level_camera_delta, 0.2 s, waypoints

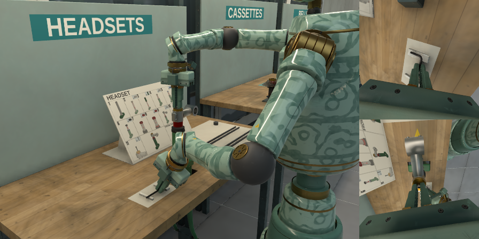R -12 291 1093, -2 100 -2, 89 1 -46, 8. L -71 530 920, -41 86 31, 68 51 -52, 4. Base. Camera 1349, 0 30 95, 100 1 0

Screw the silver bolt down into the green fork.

R504502502500554497492 L500502500500500500496 B500500500
